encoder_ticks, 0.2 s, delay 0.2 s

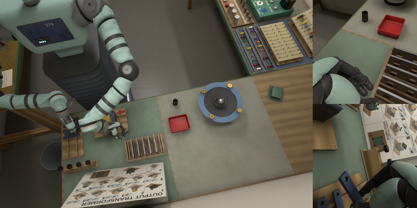R joints 46 32 -78 107 36 -97 90, 411 -73 80, 16 -31 -94, 92 40 2, 5, tips 13 26 105, 13 50 106, 6 37 55. L joints 63 31 -75 76 95 -125 -101, 518 201 130, 61 20 -77, 70 -60 39, 13, tips 12 -27 104, 18 -52 105, 3 -52 105. Torso joints 382. Base. Camera 776 393 1097, -38 1 -93, 20 98 -7
2571,2410,1157,3262,2455,942,3073,5,13,26,105,13,50,106,6,37,55,2767,2398,1193,2910,3130,626,894,13,12,-27,104,18,-52,105,3,-52,105,382,0,0,2048

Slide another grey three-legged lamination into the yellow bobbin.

2593,2420,1101,3355,2429,1001,2969,0,13,36,102,14,41,103,6,37,54,2719,2505,1158,2969,2889,746,700,13,12,-27,104,18,-52,105,3,-53,105,382,0,0,2048
